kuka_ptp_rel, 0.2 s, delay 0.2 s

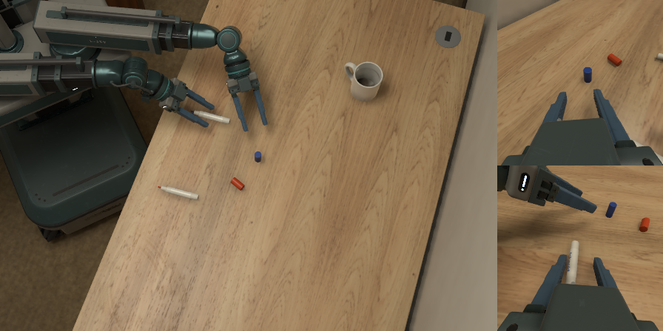R joints -64 36 62 -18 -43 24, 392 413 42, 52 56 -64, 74 -67 0, 44. L joints 57 13 26 52 -69 -75, 482 517 59, 81 -10 -57, -12 -99 0, 44. Torso joints 436. Camera 1171 187 1807, -32 14 -94, 44 90 -2

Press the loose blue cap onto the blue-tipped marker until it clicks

L: PTP_REL {A1 0.29, A2 -1.0, A3 -1.0, A4 0.12, A5 -0.22, A6 -0.19}
